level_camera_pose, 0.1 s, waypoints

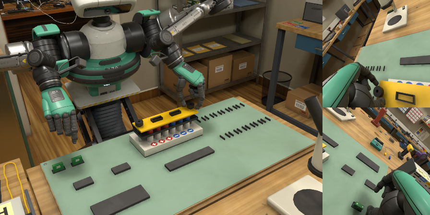R -261 485 725, 4 100 -7, 51 -8 -86, 19, tips 15 23 125, 15 71 125, 6 44 74, -10 40 66, -22 39 59. L 83 487 894, -1 100 -1, -94 0 35, 18, tips 15 -24 124, 15 -70 125, 6 -44 74, -10 -40 66, -21 -39 59. Base. Camera 1475, -1 49 87, 100 3 0
R435621431504600493551492414019t500500500i500500500m500500500r500500500l500500500 L521622473499600499406500535018t500500500i500500500m500500500r500500500l500500500 B500500500

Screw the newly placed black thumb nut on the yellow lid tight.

R435621431505600493550491414019i500501501 L521622474500600500405500470017i500501500 B500501500
